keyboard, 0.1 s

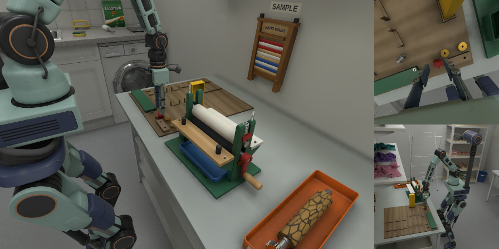R -114 449 807, -1 100 0, 39 1 -92, 46. Base. Camera 519, 1 56 83, 100 -1 0

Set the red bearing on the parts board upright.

> f3 s1 e1
